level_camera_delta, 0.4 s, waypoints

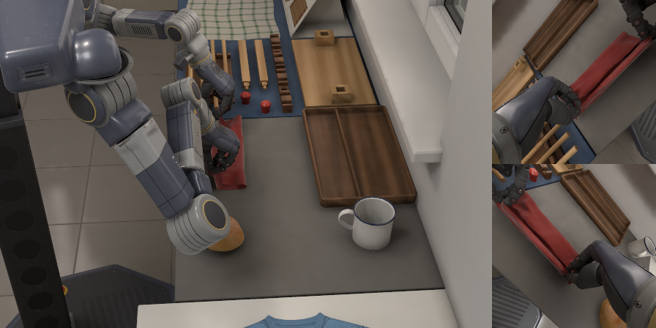R -74 1100 1347, -19 98 -2, 93 18 32, 0, tips 15 36 125, 24 48 125, 4 46 125, -10 43 56, -22 42 51. L -87 1103 1558, -20 98 -1, -96 -19 20, 0, tips 16 -41 123, 24 -54 125, 6 -51 123, -10 -43 56, -22 -42 51. Base. Camera 1155, 0 63 78, 100 0 0

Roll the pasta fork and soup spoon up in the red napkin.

R556509503499500528500t503525490i497490496m501491495r500500500l501500501 L559509504499500526500t501483493i497509496m500505497r499500501l501500500 B500500500
